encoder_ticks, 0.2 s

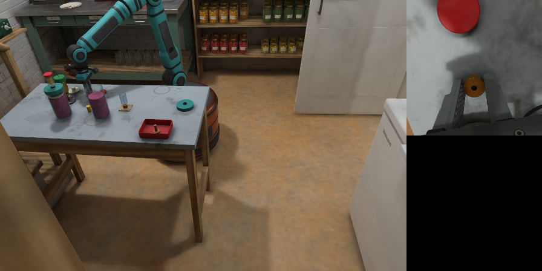R joints 41 5 110 0 65 46, 522 -404 815, 0 0 -100, 100 6 0, 25. Base. Camera 2002 437 1674, -78 -10 -62, -9 99 -6
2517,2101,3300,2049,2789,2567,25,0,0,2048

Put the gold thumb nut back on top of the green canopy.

2516,2102,3300,2049,2790,2568,0,0,0,2048
